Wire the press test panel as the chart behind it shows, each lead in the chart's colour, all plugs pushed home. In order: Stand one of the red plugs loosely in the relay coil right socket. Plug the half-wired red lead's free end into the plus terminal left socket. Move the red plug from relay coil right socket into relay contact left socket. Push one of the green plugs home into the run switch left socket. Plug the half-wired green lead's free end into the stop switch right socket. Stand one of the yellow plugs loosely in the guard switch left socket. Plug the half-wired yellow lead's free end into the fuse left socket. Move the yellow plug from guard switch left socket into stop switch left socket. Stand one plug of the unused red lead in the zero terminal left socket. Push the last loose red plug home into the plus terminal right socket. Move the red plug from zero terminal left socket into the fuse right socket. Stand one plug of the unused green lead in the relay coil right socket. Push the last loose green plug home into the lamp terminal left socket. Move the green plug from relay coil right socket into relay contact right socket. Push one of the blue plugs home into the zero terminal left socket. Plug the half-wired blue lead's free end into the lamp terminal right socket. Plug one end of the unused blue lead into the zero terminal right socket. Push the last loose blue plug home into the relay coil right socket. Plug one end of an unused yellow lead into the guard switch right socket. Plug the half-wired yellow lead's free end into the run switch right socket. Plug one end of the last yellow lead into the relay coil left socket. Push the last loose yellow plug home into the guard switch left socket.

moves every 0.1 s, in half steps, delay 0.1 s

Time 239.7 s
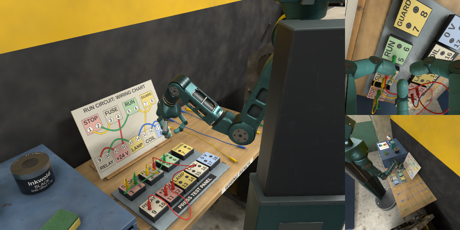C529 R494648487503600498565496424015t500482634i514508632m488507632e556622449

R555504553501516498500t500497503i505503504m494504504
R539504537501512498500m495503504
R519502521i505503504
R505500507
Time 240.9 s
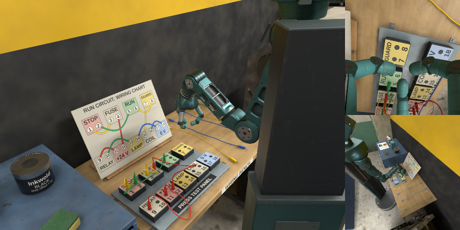C529 R510649502503600498551497414024t500479636i517510637m483510636e562623452

B509499434
R502500501 B510499429
B510499428
B509499430
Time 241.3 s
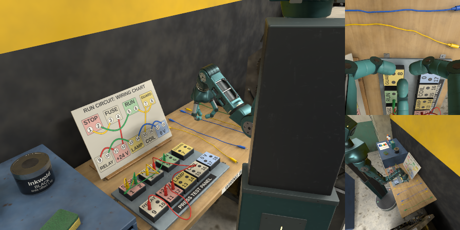C529 R532649520502600497530496405024t500479636i517510637m483510636e572623460

B508499434
B507499442
B506500453
B505500466
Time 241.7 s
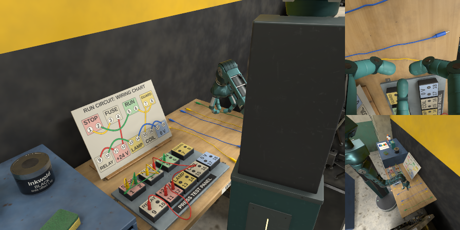C529 R553649530501600497511496401024t500479636i517510637m483510636e580623463

R498500500 B503500480
hold
R496500497
hold
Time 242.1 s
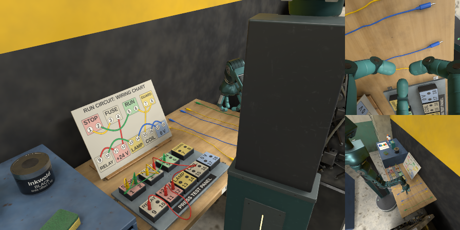C529 R559649533501600497506496400024t500479636i517510637m483510636e582623464

hold
hold
hold
E504500
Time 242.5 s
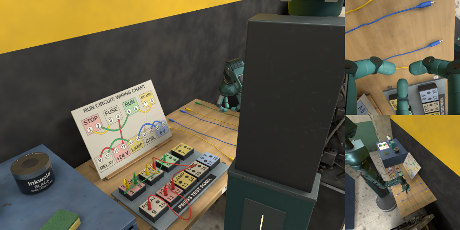C529 R558649532501600497506497400024t500479636i517510637m483510636e582623464

E524500
E555500
E585500
E599500
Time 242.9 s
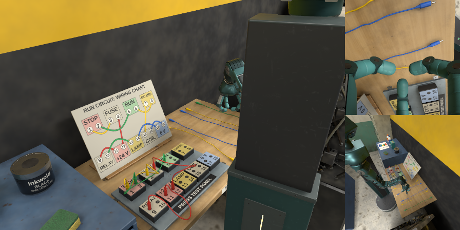C529 R558649532501600497506497400024t500479636i517510637m483510636e582623464

E592500
E565500
hold
hold
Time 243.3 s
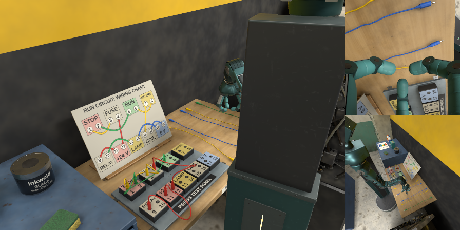C529 R558649532501600497506497400024t500479636i517510637m483510636e582623464

hold
hold
hold
hold
R516508508500502497500
